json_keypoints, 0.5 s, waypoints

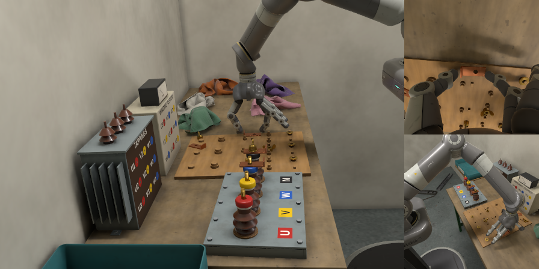R 581 -184 44, 0 0 -100, -100 0 0, 60, tips 0 -42 175, 30 125 157, 0 41 178, -30 124 157. Camera 546 1253 573, 14 -93 -35, -99 -11 -10
{"arm": {"points": [580.4, -183.7, 163.6, 620.6, -183.4, 43.7, 540.7, -183.7, 43.5], "thumb": [0.0, -42.3, 175.5], "index": [30.3, 124.8, 156.7], "middle": [0.0, 40.8, 178.5], "ring": [-30.3, 124.3, 157.2]}}

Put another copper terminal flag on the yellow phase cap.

{"arm": {"points": [580.2, -183.2, 156.9, 615.3, -183.0, 37.0, 545.9, -183.2, 36.7], "thumb": [0.0, -39.4, 176.1], "index": [30.3, 124.9, 156.6], "middle": [0.0, 33.9, 178.1], "ring": [-30.3, 124.6, 157.0]}}
